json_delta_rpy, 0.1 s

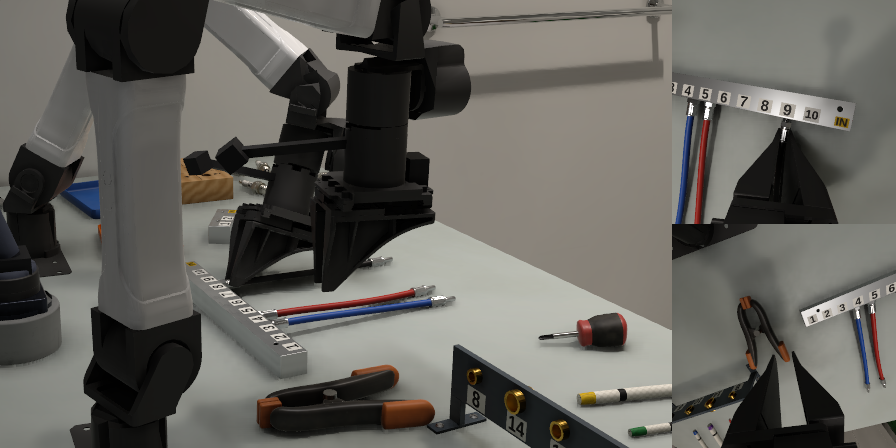R 266 -209 919, -2 0 -100, 7 100 0, 21. L 261 68 823, -35 -27 -90, -12 96 -24, 10. Camera -97 -1124 1278, 36 88 -30, 93 -37 2

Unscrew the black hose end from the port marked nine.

{"left": {"position": {"x": 0.2, "y": -1.3, "z": 0.0}, "rotation": {"roll": 8.6, "pitch": 0.9, "yaw": 0.0}, "grip": 0.00}}
